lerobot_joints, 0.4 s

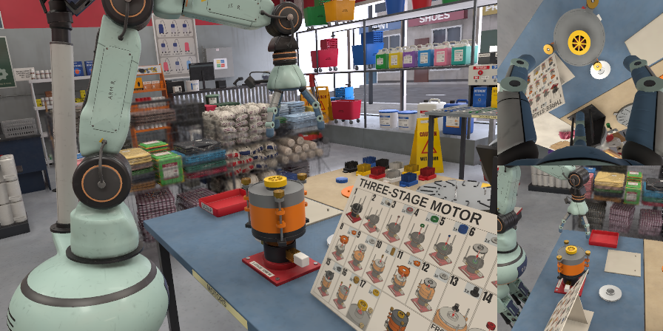R joints 16 3 94 2 76 -35, 409 -112 1180, 0 0 -100, 95 32 0, 140, tips 0 -79 147, 67 39 147, -67 39 147. Torso joints 273. Base. Camera -186 -898 1327, 50 83 -24, 85 -53 -8
{"j1.pos": 16.0, "j2.pos": 2.7, "j3.pos": 93.8, "j4.pos": 2.1, "j5.pos": 75.8, "j6.pos": -35.1, "grip.pos": 98, "thumb_x.pos": 0.0, "thumb_y.pos": -79.4, "thumb_z.pos": 146.9, "index_x.pos": 66.8, "index_y.pos": 38.7, "index_z.pos": 146.9, "middle_x.pos": -66.9, "middle_y.pos": 38.7, "middle_z.pos": 146.9, "t1.pos": 273.4, "forward.pos": 0.0, "left.pos": 0.0, "turn_left.pos": 0.0}

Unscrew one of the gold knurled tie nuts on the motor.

{"j1.pos": 14.1, "j2.pos": 5.1, "j3.pos": 91.5, "j4.pos": 1.9, "j5.pos": 75.8, "j6.pos": 11.8, "grip.pos": 77, "thumb_x.pos": 0.0, "thumb_y.pos": -66.4, "thumb_z.pos": 146.8, "index_x.pos": 50.2, "index_y.pos": 28.6, "index_z.pos": 146.7, "middle_x.pos": -50.3, "middle_y.pos": 28.5, "middle_z.pos": 146.7, "t1.pos": 273.4, "forward.pos": -0.2, "left.pos": -0.1, "turn_left.pos": 0.0}
